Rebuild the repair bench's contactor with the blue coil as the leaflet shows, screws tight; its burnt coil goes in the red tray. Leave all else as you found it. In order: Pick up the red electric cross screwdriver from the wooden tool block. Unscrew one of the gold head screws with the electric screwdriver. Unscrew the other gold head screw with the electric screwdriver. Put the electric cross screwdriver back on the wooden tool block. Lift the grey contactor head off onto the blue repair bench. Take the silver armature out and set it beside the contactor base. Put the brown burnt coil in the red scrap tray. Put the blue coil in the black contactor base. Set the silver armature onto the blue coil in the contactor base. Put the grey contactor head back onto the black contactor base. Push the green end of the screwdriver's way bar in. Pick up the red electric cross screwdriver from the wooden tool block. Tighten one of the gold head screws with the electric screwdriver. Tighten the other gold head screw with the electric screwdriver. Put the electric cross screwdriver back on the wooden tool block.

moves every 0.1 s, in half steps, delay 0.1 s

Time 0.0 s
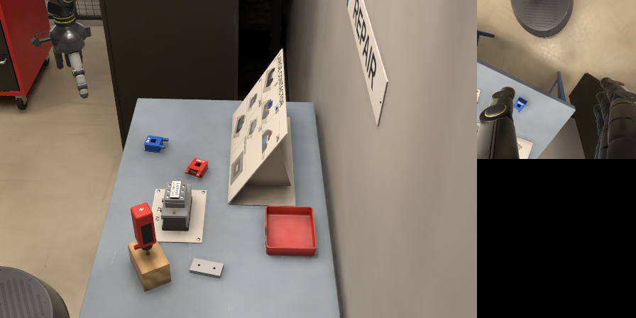C541 R382740626501600500459500591152t500408676i530590678m500590678r470590678e327601553

hold
B501500497
B502500488
B504500474
R503500497 B507500461
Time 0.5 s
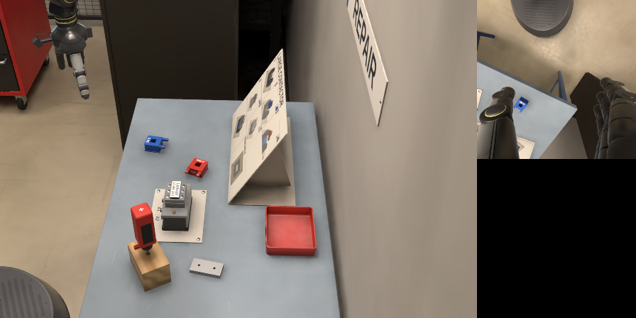C541 R384740625501600500461500592152t500408676i530590678m500590678r470590678e327601552

B509500450
B510499440
B511499432
R500500497 B513499427
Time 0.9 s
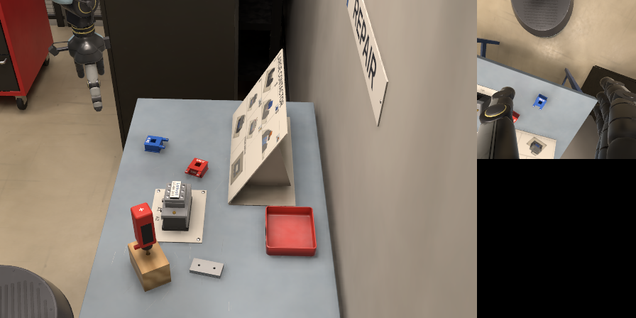C541 R400740609501600500475500597152t500408676i530590678m500590678r470590678e332601547

B514499424
B514499423
B513499425
B512499430
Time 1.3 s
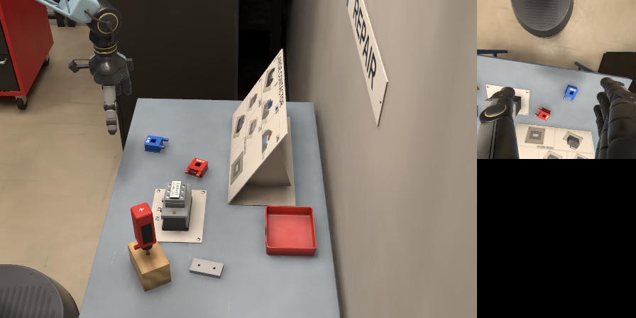C541 R419740583501600500496500600152t500408676i530590678m500590678r470590678e339601537

B511499437
B509499446
B508500457
R498498501 B506500469
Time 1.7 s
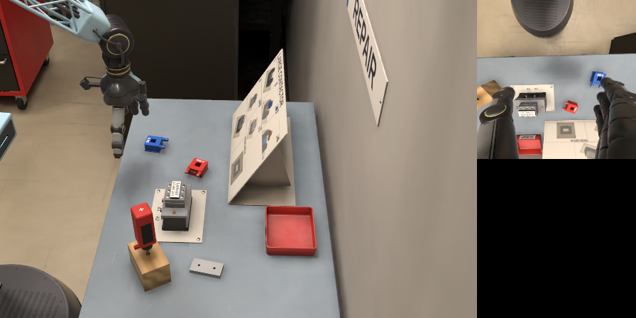C541 R429740560501600500513500599152t500408676i530590678m500590678r470590678e343601527

R500498503 B503500482
R500500503
R498500504
hold
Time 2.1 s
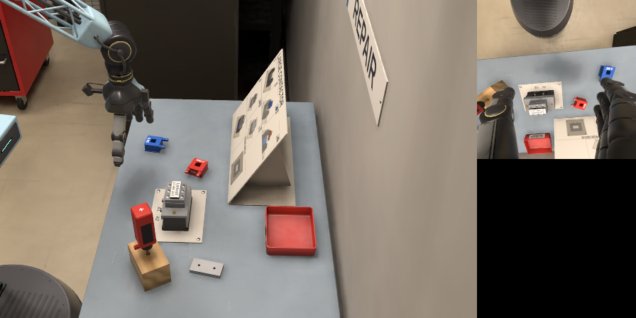C541 R431740554501600500518500598152t500408676i530590678m500590678r470590678e344601524

R500500500
hold
hold
hold
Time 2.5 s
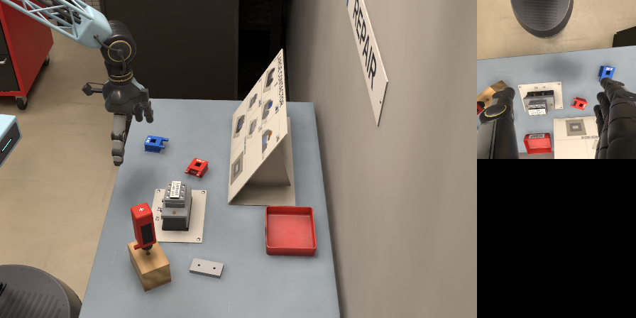C541 R431740554501600500517500598152t500408676i530590678m500590678r470590678e344601524

R496512480502490509500t500501500i500499500m500499500r500499500
R495524460501480517500t500505500i500495500m500495500r500495500
R497534443496468527500t500508500i500492500m500492500r500492500
R497532440489460530500t500509500i500491500m500491500r500491500
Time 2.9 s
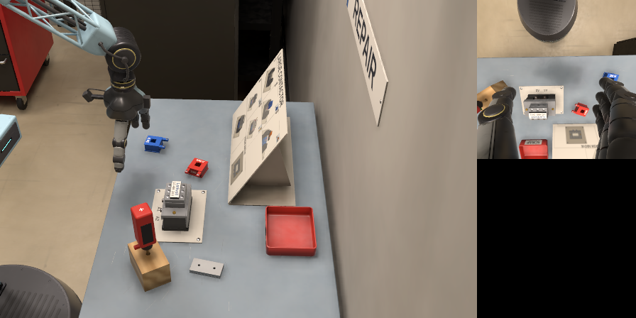C541 R430743549493600500508501600152t500411676i530586679m500586679r470586679e348602521

R498528447483454530500t500510499i500491499m500491499r500491499
R500524456476452527500t500509499i500490499m500490499r500490499
R501520463473450524500t500507500i500490500m500490500r500490500
R502518467471450524500t500506500i500490500m500490500r500490500
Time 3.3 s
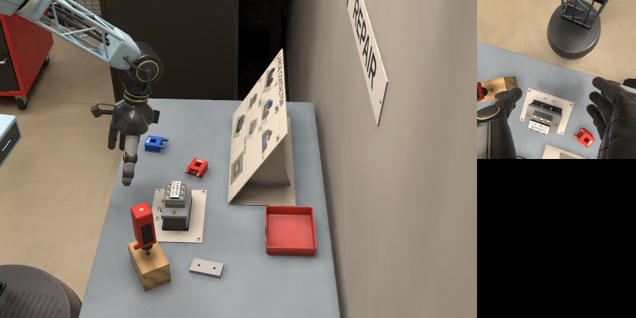C541 R430749537475594479470513595125t500424676i530572678m500572678r470572678e365610517

R502514467471448521500t500507500i500489500m500489500r500489500
R503514469471448521500t500507500i500489500m500489500r500489500
R500514472470448520500t500508499i500489500m500489500r500489500
R500516472468450521500t500508499i500495500m500495500r500495500
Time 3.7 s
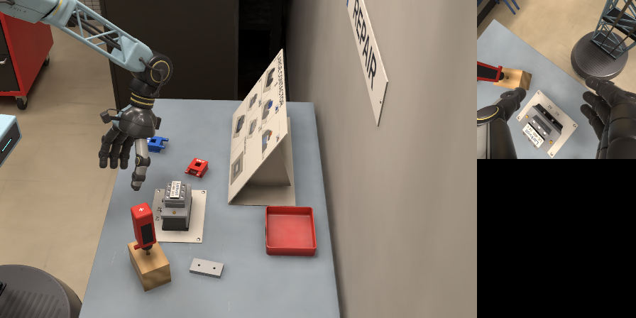C541 R430751531473585455441522577106t500430676i530560678m500560678r470560678e373614519

R500514472468450518500t500509500i500495500m500495500r500495500
R501514473468448518500t500510500i500496500m500496500r500496500
R500512472470448520500t500500501i500498500m500498500r500498500
R500514472470448520500t500507500i500494500m500494500r500494500
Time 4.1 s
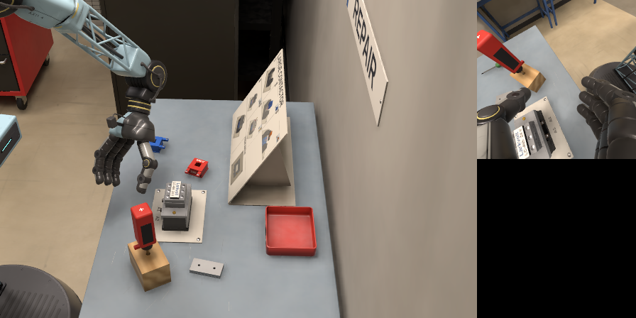C541 R430754524483570431415525546090t500440676i530554678m500554678r470554678e381619524

R500514472470448520500t500501500i500499500m500499500r500499500e529520523
R497514471470448517500t500505499e526520520
R499514470470448517500t500503500i500499500m500499500r500499500
R499512467470448517500t500510500i500495500m500495500r500495500
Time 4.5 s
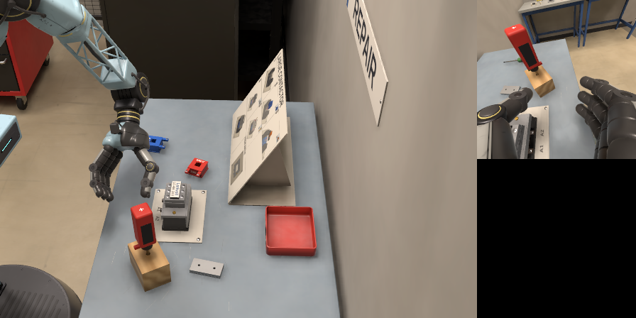C541 R431757518502553415402518509085t500443676i530552678m500552678r470552678e387623529

R499512467470448517500t500502500i500501500m500501500r500501500
R501512463470450517500
R505510459473454512500
R507506458478462505500
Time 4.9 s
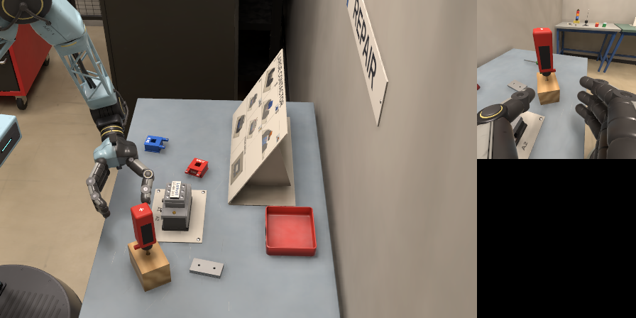C541 R432759510528537411404504472082t500447676i530552678m500552678r470552678e391626533

R508502465484472500500
R508500475487480497500
R506498485
R504500492
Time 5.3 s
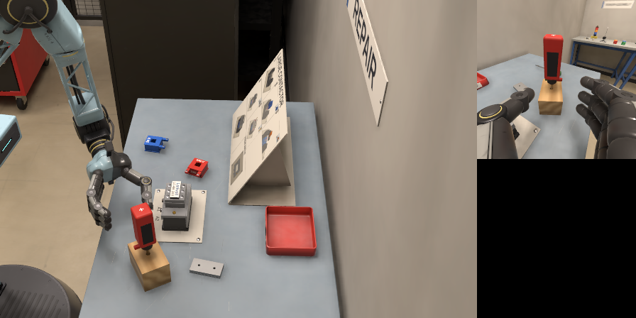C541 R434759504543527414411500455083t500446676i530552678m500552678r470552678e394629533

hold
R500500500
hold
hold
R512500483t500503500i500497500m500497500r500497500e502502483
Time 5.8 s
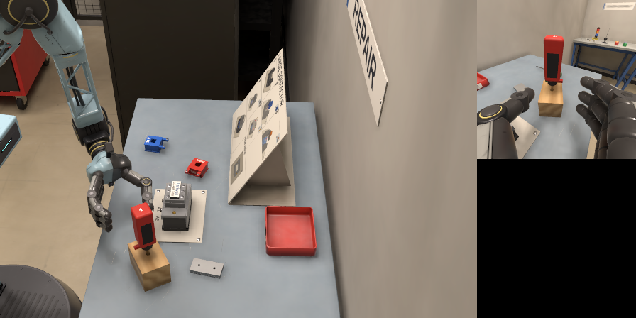C541 R434759503544527414411500455083t500446676i530552678m500552678r470552678e394629533

R525500467t500505500e501502473
R534502454t500501500i500499500m500499500r500499500
R534502454t500502500i500499500m500499500r500499500
R533500455t500499500i500499500m500499500r500499500
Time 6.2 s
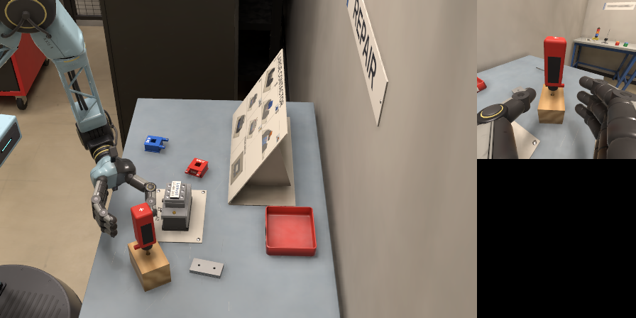C541 R439759498544527414411500455078t500449676i530550678m500550678r470550678e394630529

R530500457t500500499
R525498461t500500499
R519500466t500501500
R516500469t500500501
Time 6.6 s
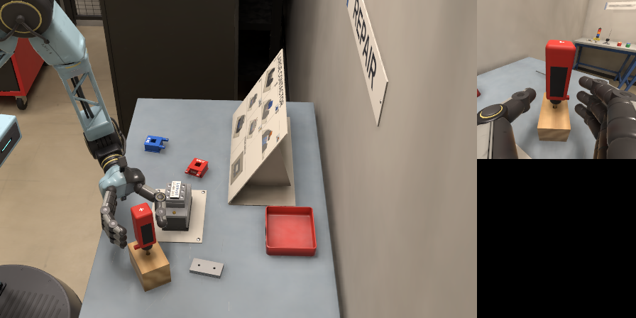C541 R445759489543527414411500455077t500449675i530550678m500550678r470550678e394630524

R512500474
R506500485
R502500496
hold
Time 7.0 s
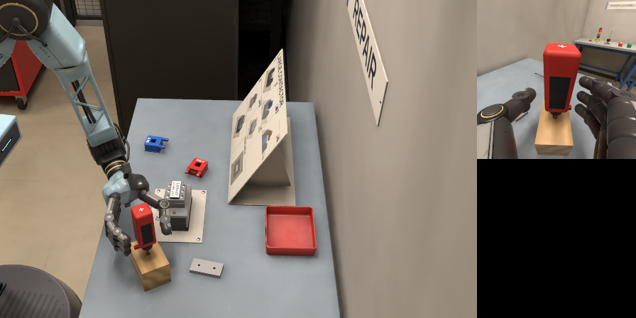C541 R448759484544527414411500455078t500449676i530550678m500550678r470550678e394630522

hold
Rt500503500i500496500m500496500r500496500
Rt500505500i500495500m500495500r500495500
Ri500495500m500495500r500495500
Rt500505500i500495500m500495500r500495500
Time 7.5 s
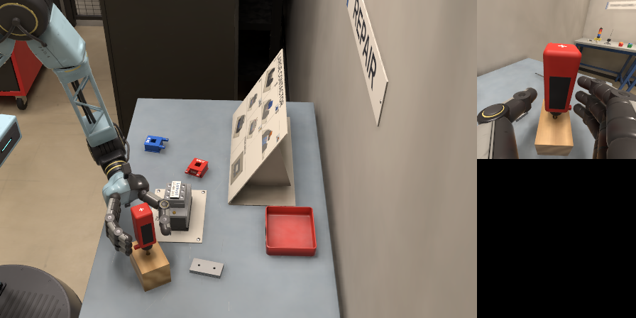C541 R448759484544527414411500455071t500451676i530546678m500546678r470546678e394630522

Rt500505500i500495500m500495500r500495500
Rt500505500i500495500m500495500r500495500
Rt500505500i500495500m500495500r500495500
Rt500505500i500495500m500495500r500495500
